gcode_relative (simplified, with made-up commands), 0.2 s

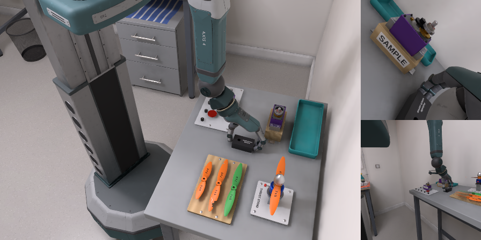R 543 125 21, 4 -11 -99, 93 38 0, 69, tips 15 3 124, 24 87 125, 6 87 125. Base. Camera 869 -433 844, -49 45 -75, 72 69 -6

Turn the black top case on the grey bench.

G91 G1 X0.0 Y0.0 Z0.0 A0.0 B0.0 C0.0 S71.1
M100 (thumb) -0.4 2.5 0.0
M100 (index) -0.1 -1.7 0.0
